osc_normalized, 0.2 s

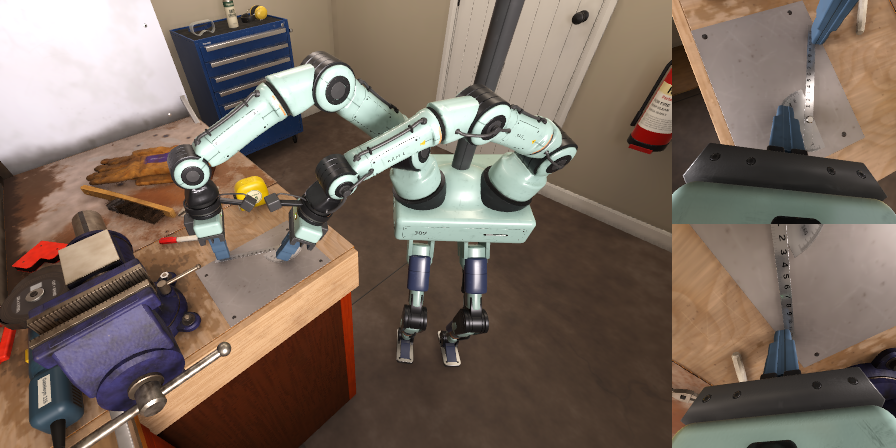R 256 -589 15, 3 -3 -100, 92 38 2, 0. L 257 -444 21, 14 -56 -82, -97 -23 0, 0. Camera 713 -251 544, -72 -12 -68, -10 99 -6

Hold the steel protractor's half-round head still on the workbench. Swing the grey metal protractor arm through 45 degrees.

[-0.083, -0.006, 0.000, -0.010, -0.006, -0.143, 1.00, 0.000, 0.000, 0.000, 0.000, 0.000, 0.000, 1.00]
